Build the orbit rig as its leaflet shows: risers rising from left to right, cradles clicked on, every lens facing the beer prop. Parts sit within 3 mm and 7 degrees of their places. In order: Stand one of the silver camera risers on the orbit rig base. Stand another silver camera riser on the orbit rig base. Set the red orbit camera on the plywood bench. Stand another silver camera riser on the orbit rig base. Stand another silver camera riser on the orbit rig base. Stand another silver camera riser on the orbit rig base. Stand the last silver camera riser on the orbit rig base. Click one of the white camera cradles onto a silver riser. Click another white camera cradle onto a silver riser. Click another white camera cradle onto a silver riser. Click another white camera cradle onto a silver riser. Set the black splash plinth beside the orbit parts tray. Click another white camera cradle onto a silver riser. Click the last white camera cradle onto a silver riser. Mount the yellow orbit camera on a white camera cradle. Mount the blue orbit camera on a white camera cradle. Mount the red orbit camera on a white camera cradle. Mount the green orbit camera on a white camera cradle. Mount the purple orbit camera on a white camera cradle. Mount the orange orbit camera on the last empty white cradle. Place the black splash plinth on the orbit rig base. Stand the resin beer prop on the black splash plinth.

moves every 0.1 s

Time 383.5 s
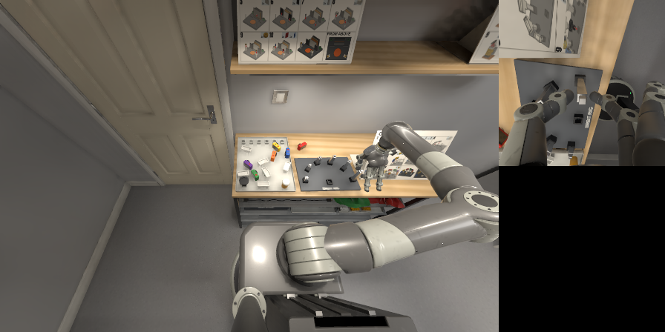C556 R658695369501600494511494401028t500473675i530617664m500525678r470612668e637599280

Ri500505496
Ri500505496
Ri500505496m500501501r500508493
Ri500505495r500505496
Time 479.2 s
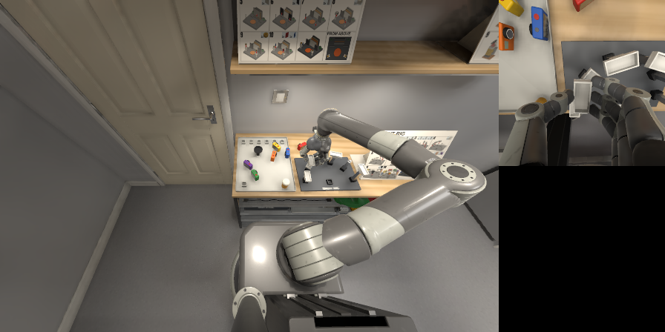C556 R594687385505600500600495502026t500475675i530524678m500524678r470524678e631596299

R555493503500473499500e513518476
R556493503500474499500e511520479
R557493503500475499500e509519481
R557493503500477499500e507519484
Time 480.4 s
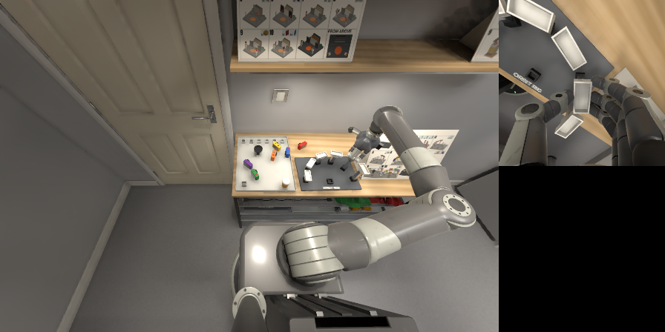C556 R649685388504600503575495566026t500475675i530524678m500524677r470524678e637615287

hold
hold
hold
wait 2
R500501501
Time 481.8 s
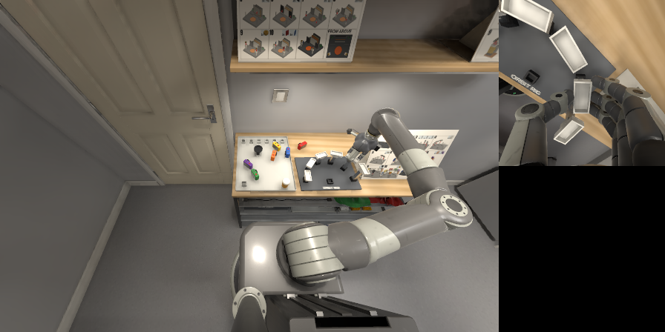C556 R649688388504600503575495565026t500475675i530524678m500524677r470524678e637617288

hold
hold
hold
R499503500
R500505500
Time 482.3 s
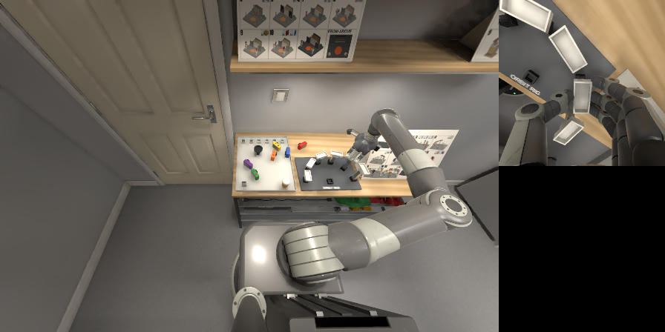C556 R649688388504600503575495566026t500475675i530524678m500524677r470524678e637617288

R500506500
R500505500
R499504500
R499504500
hold
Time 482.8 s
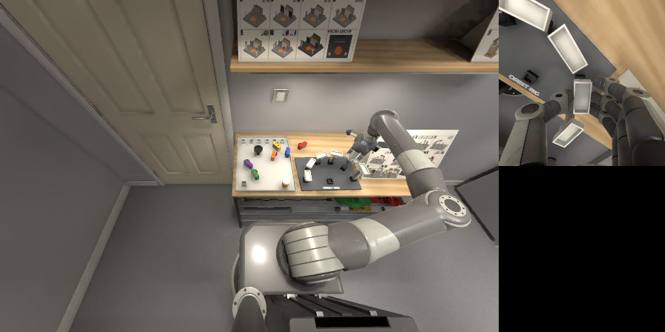C556 R649689388504600504575495566026t500475675i530524678m500524677r470524678e638618288

hold
R500501500
R499497501
R499493501
R500491500
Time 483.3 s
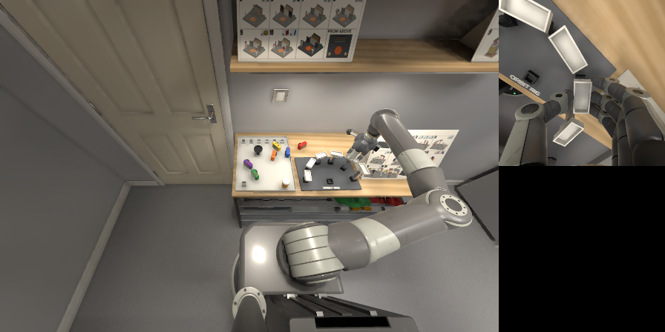C556 R649688388504600503575495565026t500475675i530524678m500524677r470524678e637617288

R500493499
hold
R500501500
R500505500
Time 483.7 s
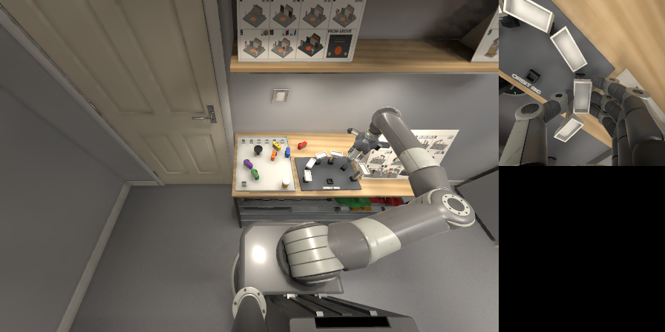C556 R649687388504600503575495565026t500475675i530524678m500524677r470524678e637616287

R500508500
R500508500
R500506500
R500504500
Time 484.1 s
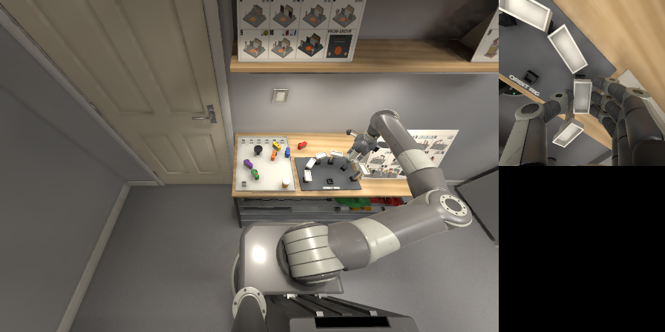C556 R649689388504600504575495566026t500475675i530524678m500524677r470524678e638617288

hold
R500504500
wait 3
R499505500t500506498i500496499m500497499r500496499
Rt500500501i500499500m500499500r500499500
Rt500498500i500502500m500501500r500502500
R500504500499500501500t500497500i500503500m500503500r500503500
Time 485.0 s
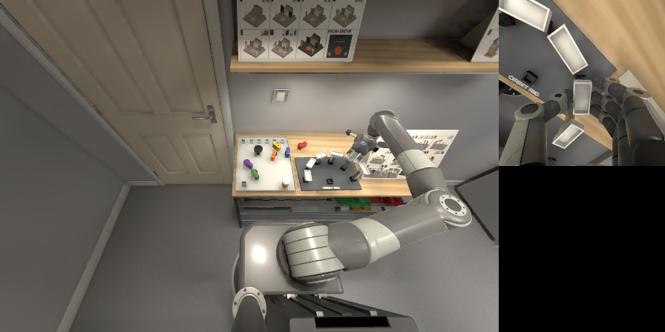C556 R649690388504600503575495566029t500473676i530525678m500525678r470525678e637617288

Rt500497499i500504500m500504500r500504500
Rt500494500i500506500m500507500r500506500
Rt500494500m500505500
hold
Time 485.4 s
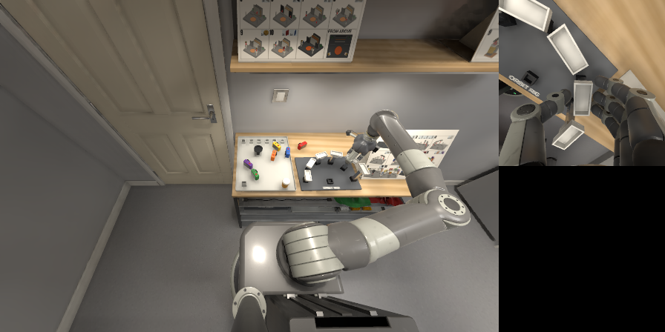C556 R649690388503600503575496566041t500467675i530531678m500532678r470531678e637618288

hold
hold
R499493500
R496481501
R486474505
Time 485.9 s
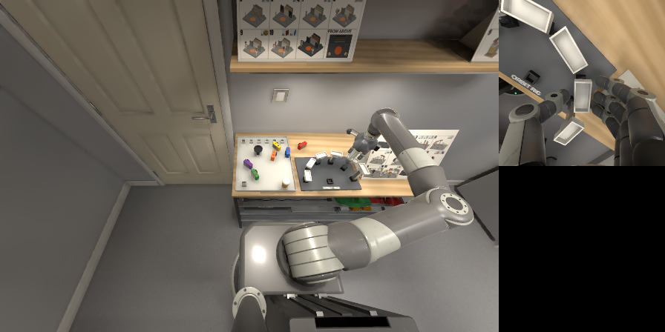C556 R648687388503600503575496565042t500466675i530532678m500532678r470532678e637615288

R472474511
R460482517e494486517
R450493521e492493523
R444503524500500500500e490497527
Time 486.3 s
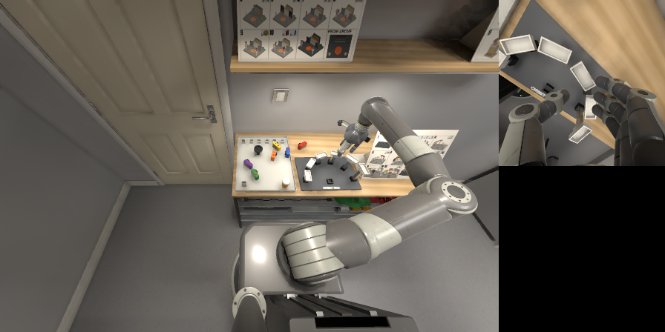C556 R631679395503600503575496565042t500466675i530532678m500532678r470532678e635608295

R442509524e488498530
R442511524e486499531
R443511524e484503533
R443512523e482503533
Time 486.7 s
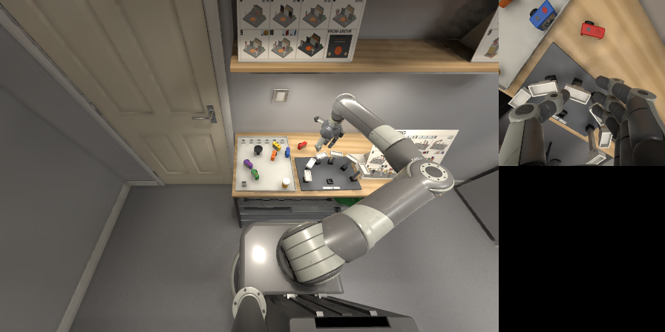C556 R606683406504600503576495565042t500466675i530532678m500532678r470532678e628608309

R443513523e479504535
R443512524e476505536
R442512524e473505536
R442512523e470506536
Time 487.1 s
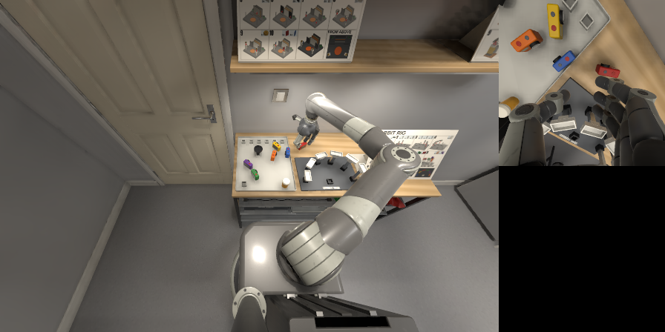C556 R580689417503600502576496565042t500466675i530532678m500532678r470532678e617610325

R443513522e469508533
R448516521e468510531
R456518518e472511524
R469518513501501500500e478511518
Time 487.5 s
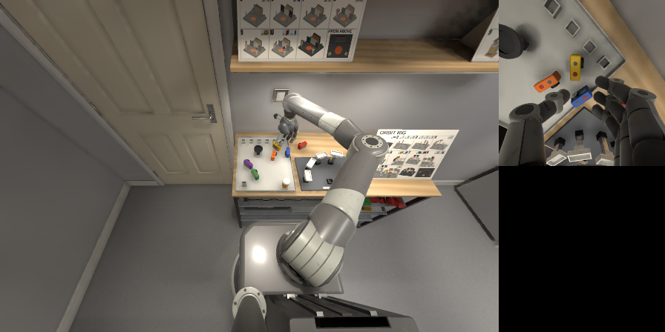C556 R557696426503600502576496565042t500466675i530532678m500532678r470532678e603613339

R482516507e487509510
R493512503e496509503
R498505501e500505500
hold
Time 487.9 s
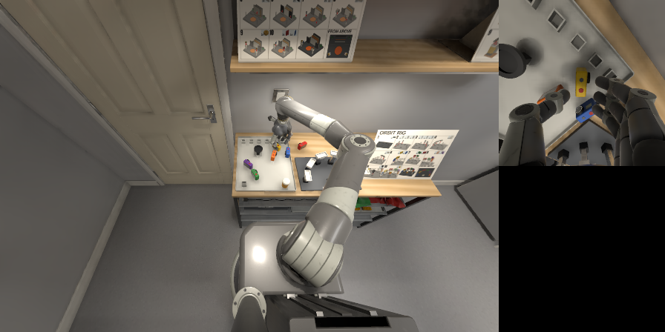C556 R551701428504600503576496565042t500466675i530532678m500532678r470532678e599617342

hold
hold
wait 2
Rt500499501i500501500m500501501r500501500
Rt500491503i500513503m500509503r500513503
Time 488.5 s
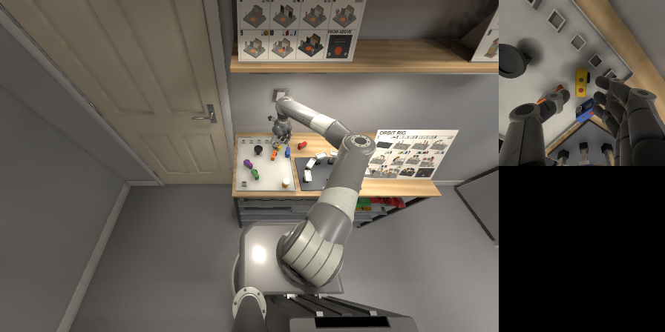C556 R552701428504600503576495565044t500466676i530532678m500533678r470532678e599617342

Rt500472506i500540504m500527505r500538504
Rt500454503i500574490m500546502r500575490
Rt500450498i500570483m500547498r500570483
Rt500465496i500554476m500534496r500555476
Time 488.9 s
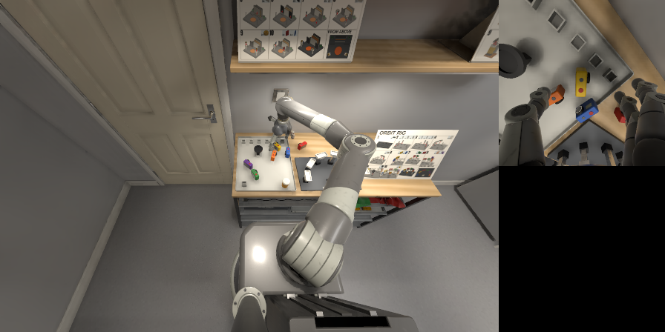C556 R552701428504600503576495565134t500422680i530604671m500579681r470604671e599617342

Rt500482496m500518496
Rt500489496i500514489m500507498r500515489
hold
R501500500500500501500t500500498m500497499
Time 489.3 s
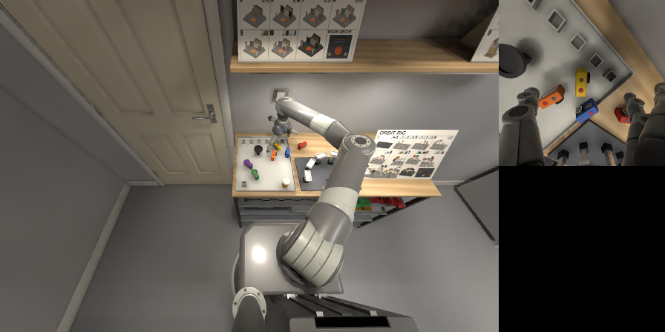C556 R552701428503600503576495565152t500408676i530623657m500590678r470625657e599617342

R501499500498500503500t500511499i500502499m500488499
R501499500495500505500m500489500
R500501501495500505500t500511500m500489500
R500503501497500504500t500508500m500488500
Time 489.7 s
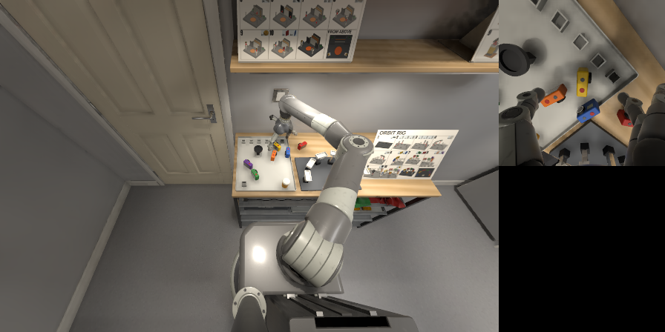C556 R552702428497600497576504565133t500421676i530625656m500577678r470625657e598619343

Rt500507500m500489500
Rt500506500m500489500
Rt500506500m500489500
Rt500507500m500488500
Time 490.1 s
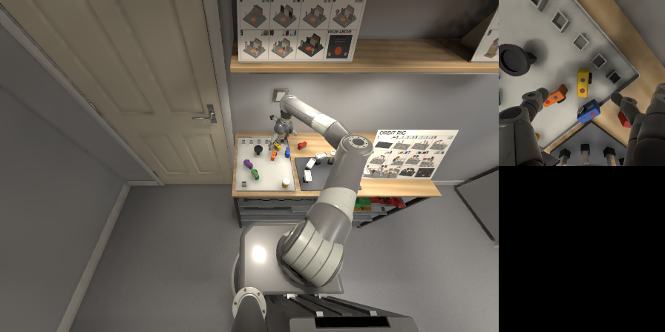C556 R552702428496600497576505565112t500428677i530625657m500563678r470625657e598619343

Rt500508500m500488500
Rt500508499m500488500
Rt500509499m500488500
Rt500509500m500488500
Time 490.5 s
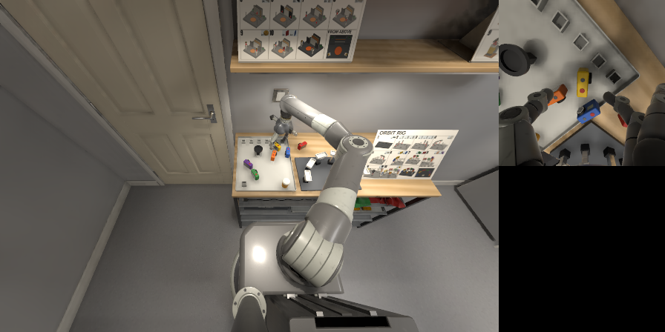C556 R552702428496600497576505565089t500437676i530625657m500549678r470625657e598619343

Rt500509500m500488500
Rt500510500m500488500
Rt500510500m500488500
Rt500509500m500488500
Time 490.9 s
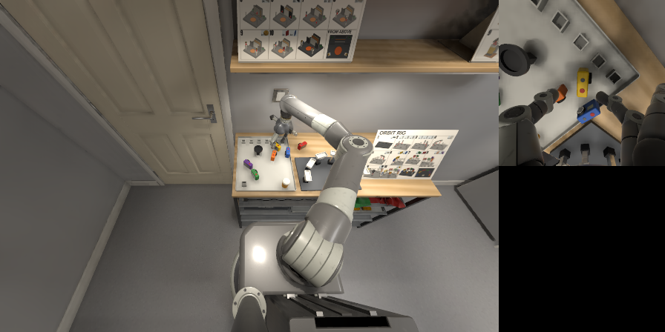C556 R552702428496600497576505565065t500447676i530625657m500535678r470625657e598619343

Rt500511500m500494500
Rt500512500m500495500
R500505500t500512500m500497500
R500511500t500512500m500497500
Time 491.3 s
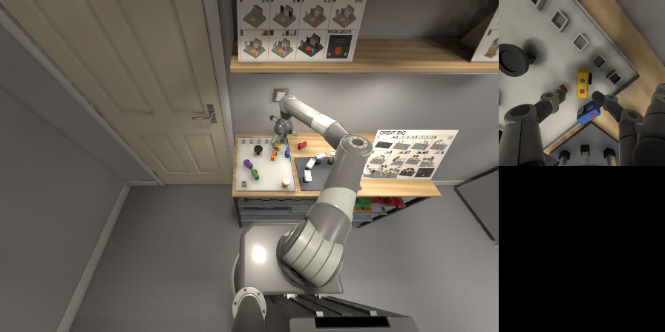C556 R552703428496600497576505565046t500459676i530625657m500528678r470625657e598620343

R500514500t500512500
R500514500500499500500t500502499m500495499r500499501
R500512499t500508498i500497503m500486496r500497503
R500509499t500502500i500499500m500499500r500499500
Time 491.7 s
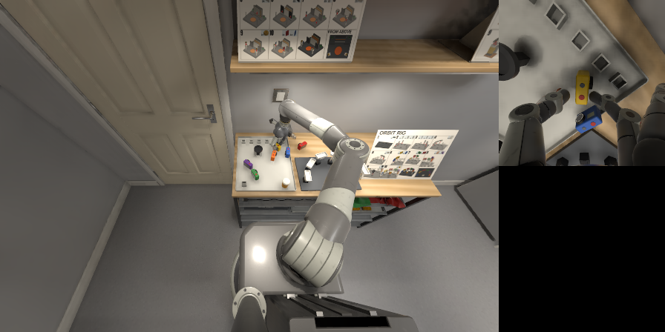C556 R552709428496600496575506565030t500467675i530624658m500520676r470624658e597623343

R500505500t500508499i500498502m500494498r500498501
R500502500t500503501i500502498m500508502r500502498
hold
hold
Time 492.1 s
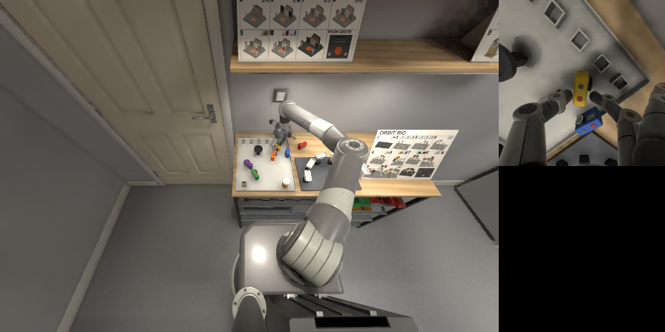C556 R552710428496600497575505565031t500471676i530623659m500525678r470625657e597624343

R500500500t500503500m500498500
Rt500505500m500495500
Rt500505500
Rt500505500m500496500
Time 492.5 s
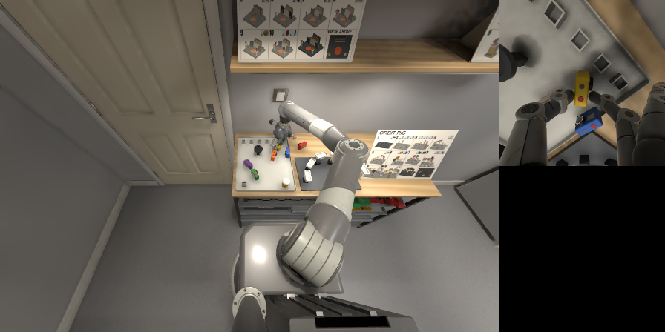C556 R552710428496600497575505565024t500475676i530622659m500522678r470625656e597624343

Rt500505500m500496500
Rt500503499i500502498m500495499r500499501
Rt500510496i500499501m500484494r500494505
Rt500517493i500495504m500474488r500493506
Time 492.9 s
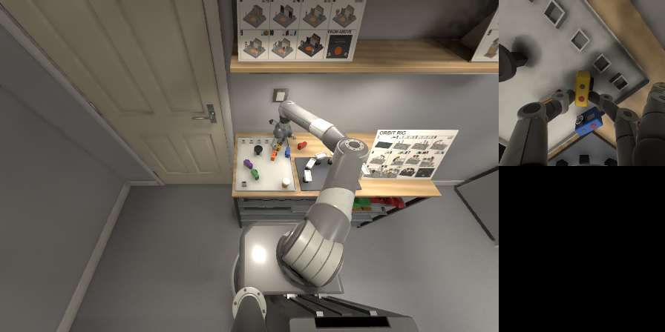C556 R552710428496600497575505565019t500477676i530621661m500520678r470622659e597624343

Rt500516493i500492506m500476489r500493506
R500497500t500515494i500491507m500476490r500492506
R500493500i500492506r500492506
R500489500i500492505r500492506
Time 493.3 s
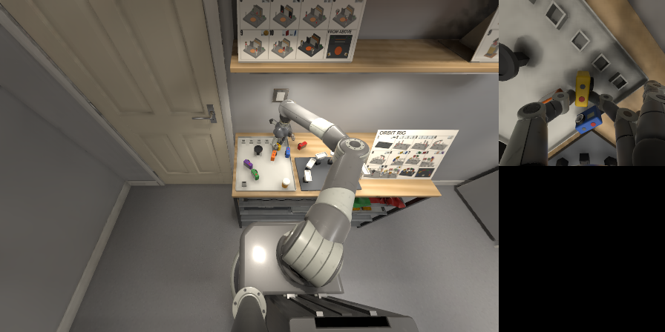C556 R552708428496600497576505565018t500478675i530611668m500520677r470613666e597623343

R500487500r500492505
R500488500i500496503r500492505
R500491500i500494504r500492505e502498498
Ri500494503r500492505
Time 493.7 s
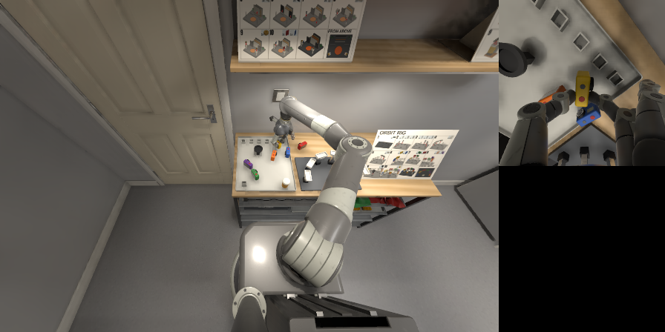C556 R552703428496600497575505565018t500478675i530605672m500520677r470604672e598620343

R500499500t500514495i500501499r500493504
R500499500
hold
hold
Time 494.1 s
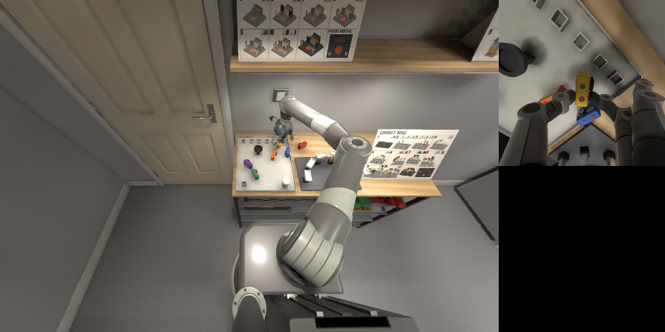C556 R552703428496600497575505565018t500478675i530603674m500519677r470599675e598620343

R504488496500502500500
R510476490500505500500
R520471478501513500500
R528474468501522499500e535475470
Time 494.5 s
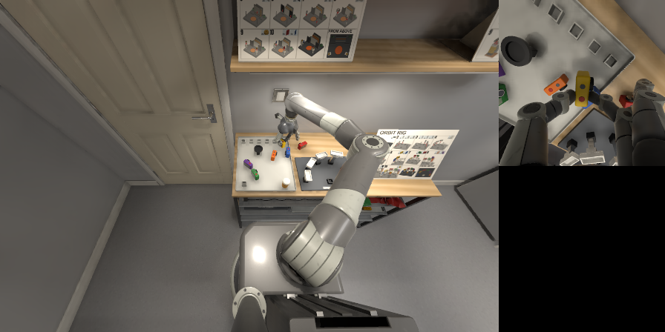C556 R558694421496600499585504553018t500478675i530603673m500519677r470599675e605613338

R534480463500531499500
R534485462500537500500
R534487462500540500500
R534487462499541499500e521465461
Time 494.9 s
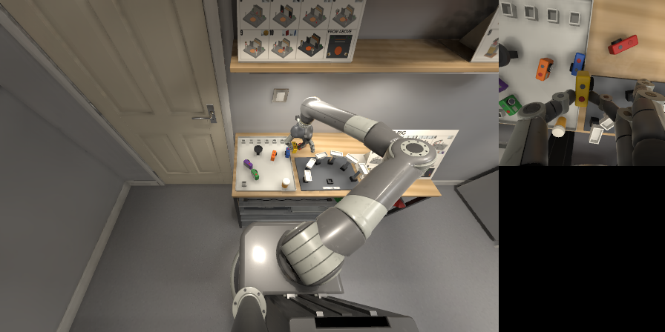C556 R573687405498600502600502499018t500478675i530603673m500519677r470599675e619599320

R536488461499541499500e518466459
R535489461499538499500e514467460
R533493464499531499500e510474465
R529499469499523499500e508482470
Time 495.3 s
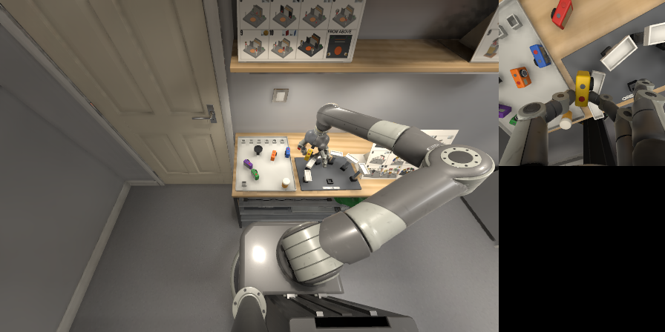C556 R588684389501600502586501449018t500478675i530603673m500519677r470599675e626585303

R520506479499514500500
R511510489499506500500
R504507496
hold
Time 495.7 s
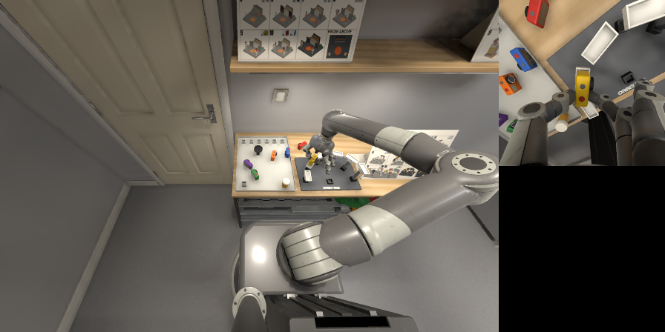C556 R593687384501600502581501441018t500478675i530603673m500519677r470599675e628584297

hold
R500500500
hold
hold
hold
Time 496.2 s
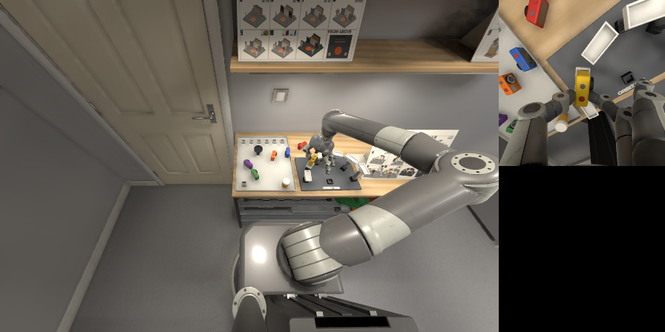C556 R593687384501600501581500441018t500478675i530603673m500519677r470599675e628584297

R500501500
R500502500
R499503500
R499503500
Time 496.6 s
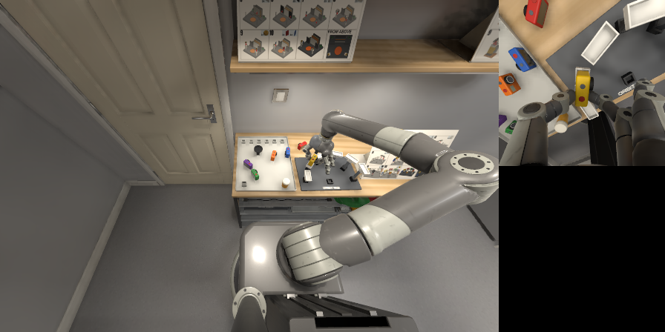C556 R593688384501600501581500441018t500478675i530603673m500519677r470599675e628585298

R499503500
R499504500
hold
hold
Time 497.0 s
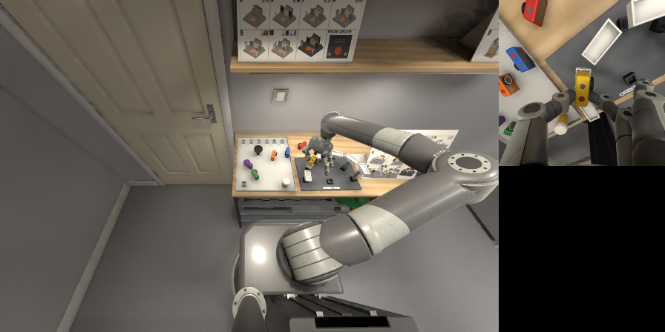C556 R592690384501600501581500441018t500478675i530603673m500519677r470599675e628586298

hold
hold
R501500500
hold
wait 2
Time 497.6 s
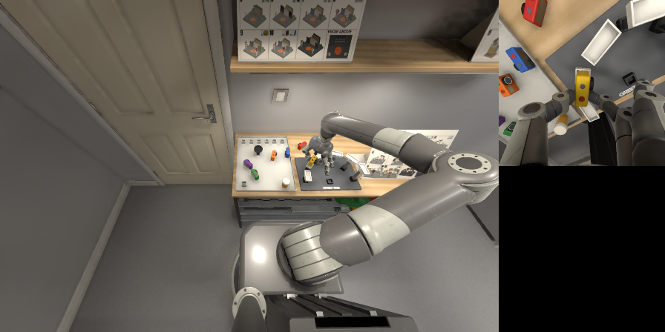C556 R593690384501600501581500441018t500478675i530603673m500519677r470599675e628586298

R500501500
R500504500
R500504500
R500503500t500510497i500504498m500482493r500499500
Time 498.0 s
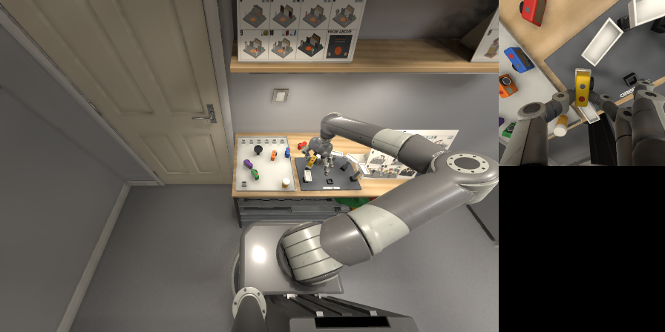C556 R593691384501600501581500441018t500478675i530603673m500519677r470598675e628586298

Rt500503499i500501499m500494498
R500500499t500499500i500501500m500501500r500501500
Rt500498500i500499501m500502500r500501500
Rt500497500m500503500
Rt500496500m500504500
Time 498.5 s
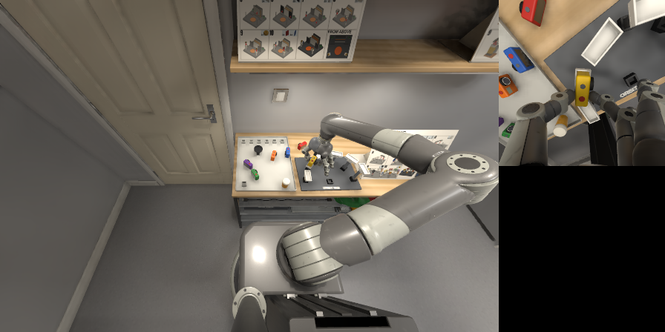C556 R593691384501600502581500441023t500476675i530604673m500522678r470599675e629586298

Rt500493500i500510494m500506500r500512492
Rt500495500i500511492r500515491
Ri500516488r500516490
Ri500512491r500515489
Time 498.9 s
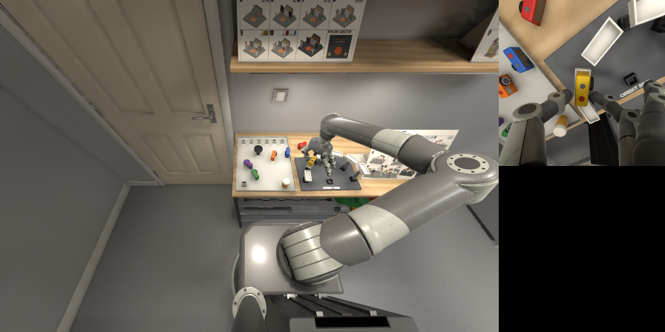C556 R593691384501600501581500441034t500470675i530614666m500528678r470613667e629586298

Ri500510492r500510492
Ri500506495r500508493
Rr500505496
Ri500502498r500503497
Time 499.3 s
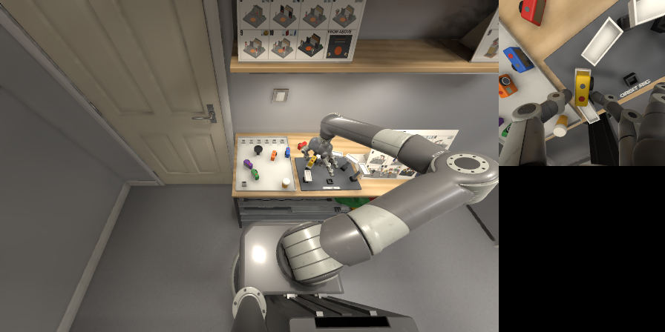C556 R593691384501600501581500441035t500470675i530624658m500528678r470624658e629586298

hold
R499498500
R498489502i500502498e498495500
R497479505i500503497e496490500
